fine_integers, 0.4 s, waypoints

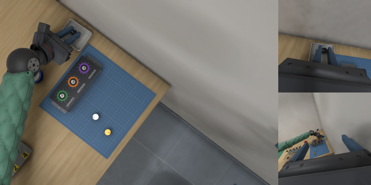R 553 162 1183, 34 93 -17, 94 -34 -1, 110. L 674 732 841, 76 -17 -63, -21 -98 0, 19. Camera 526 413 1821, 8 5 -100, 47 -88 -1
55288,16166,118288,-16093,-11165,-13495,11000,67371,73177,84116,27333,-2923,13098,1885

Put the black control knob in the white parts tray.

55266,16164,118249,-16082,-11162,-13502,11000,67397,73276,83688,27373,-2905,13000,0
